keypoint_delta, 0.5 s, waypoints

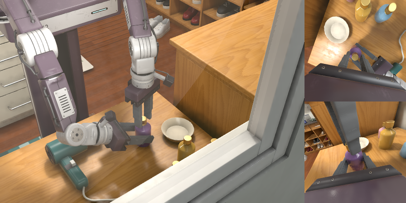R -16 848 851, 77 44 46, 51 0 -86, 51. L -21 782 848, 0 100 0, -58 0 -81, 38. Camera 1666, 1 64 77, 100 -1 0

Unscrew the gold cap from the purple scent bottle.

R500500500505500492495500509 L499499502523501530478501469
